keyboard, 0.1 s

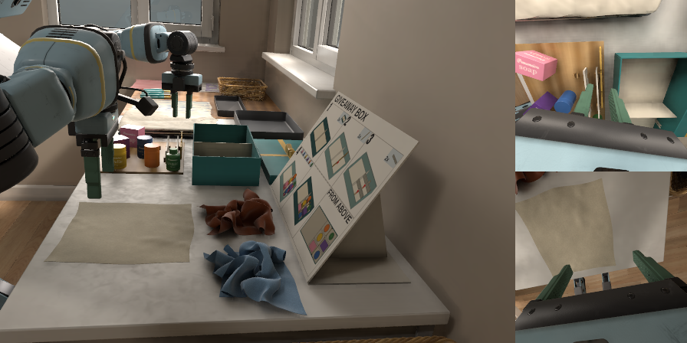R -249 294 701, 0 100 0, 14 0 -99, 110. L -210 321 1310, 0 100 -1, 99 0 -11, 29. Base. Camera 444, 3 35 94, 100 -7 0

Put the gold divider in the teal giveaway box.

L> a2 f4 w9 q4 x7
